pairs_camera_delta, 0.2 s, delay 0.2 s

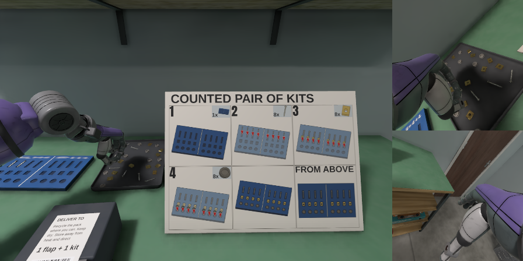R 425 220 -147, 12 83 55, 69 -47 55, 96, tips 15 -12 123, 21 106 124, 4 106 125, -13 107 122. L -233 90 545, 2 88 47, -29 46 -84, 0, tips 18 -38 106, 19 -50 108, 7 -44 64, -10 -42 58. Base. Head 45 27. Camera 370, 0 -89 -45

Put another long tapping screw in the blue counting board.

R: position x=+0 y=+0 z=+0 thumb thumb_x=+0 thumb_y=+0 thumb_z=+0 index index_x=+0 index_y=+0 index_z=+0 middle middle_x=+0 middle_y=+0 middle_z=+0 ring ring_x=+0 ring_y=+0 ring_z=+0 | L: position x=-95 y=-14 z=+3 rotation rx=-0.1 ry=-30.4 rz=-14.7 grip=+1 thumb thumb_x=+0 thumb_y=-3 thumb_z=-2 index index_x=+1 index_y=+4 index_z=-3 middle middle_x=+0 middle_y=+0 middle_z=+0 ring ring_x=+0 ring_y=+1 ring_z=+1
